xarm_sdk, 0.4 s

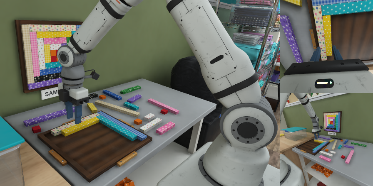R 556 176 54, 0 0 -100, -100 -7 0, 40. Base. Camera -43 513 434, 61 -70 -37, -72 -69 9
arm.set_servo_cartesian([555.8, 175.7, 54.4, 179.9, 0.0, -86.2])
arm.set_gripper_position(308)
base.move(0.0, 0.0, 0.0)

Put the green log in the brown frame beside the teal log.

arm.set_servo_cartesian([592.5, 79.0, 62.0, 179.8, -0.1, -86.2])
